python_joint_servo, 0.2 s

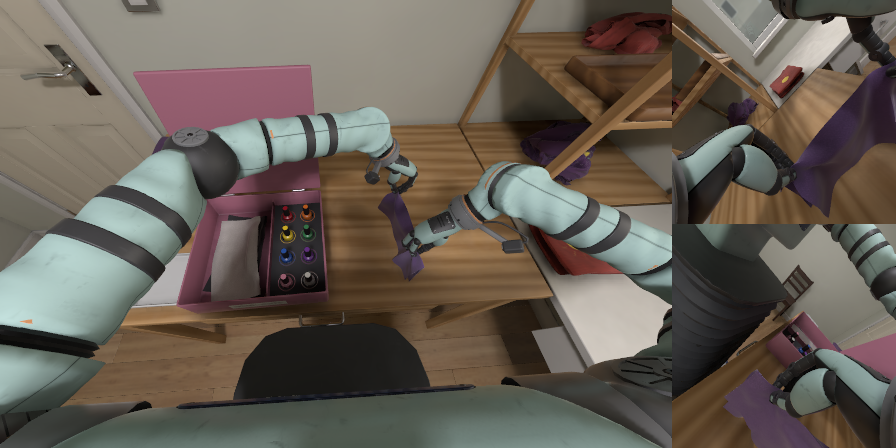R joints 27 70 -27 131 119 -80 -19, 319 -197 147, 0 0 -100, -6 100 0, 0, tips 15 36 103, 19 47 105, 4 46 104. L joints 92 9 -81 59 118 -53 -12, 488 -185 147, 0 0 -100, -7 100 0, 0, tips 12 -37 102, 15 -48 104, 4 -48 104. Torso joints 258. Base. Head -3 52. Camera 123 -7 590, 52 -3 -85, -5 -100 0
right.servo_j([0.465, 1.226, -0.468, 2.286, 2.071, -1.401, -0.324])
right.gripper.move(0.000)
right.move_thumb(0.015, 0.036, 0.103)
right.move_index(0.019, 0.047, 0.105)
right.move_middle(0.004, 0.046, 0.104)
left.servo_j([1.610, 0.163, -1.416, 1.023, 2.059, -0.930, -0.215])
left.gripper.move(0.000)
left.move_thumb(0.012, -0.037, 0.102)
left.move_index(0.015, -0.048, 0.104)
left.move_middle(0.004, -0.048, 0.104)
torso.move(0.258)
base.move(0.000, 0.000, 0.000)
head.move(-0.054, 0.908)

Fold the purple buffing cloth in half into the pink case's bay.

right.servo_j([0.576, 1.272, -0.449, 2.323, 2.170, -1.425, -0.221])
right.move_thumb(0.016, 0.056, 0.093)
right.move_index(0.017, 0.033, 0.099)
right.move_middle(0.004, 0.041, 0.102)
left.servo_j([1.672, 0.217, -1.382, 1.074, 2.116, -1.001, -0.179])
left.move_thumb(0.015, -0.054, 0.094)
left.move_index(0.016, -0.034, 0.099)
left.move_middle(0.004, -0.044, 0.102)
head.move(-0.056, 0.907)
